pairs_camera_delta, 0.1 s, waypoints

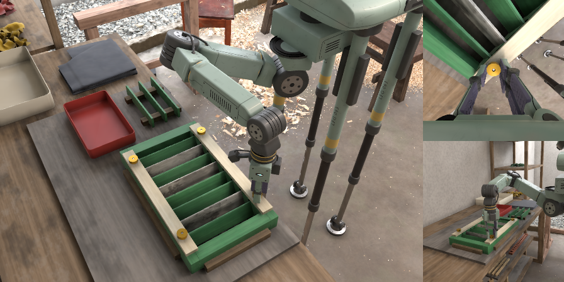R 127 139 1107, 0 71 70, 24 -68 69, 26. Base. Camera 981, 0 -71 -71

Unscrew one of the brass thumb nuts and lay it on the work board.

position x=+0 y=-1 z=+0 rotation rx=-0.1 ry=-29.9 rz=-29.7 grip=-25 | base forward=+0 left=+0 turn_left=+0.0
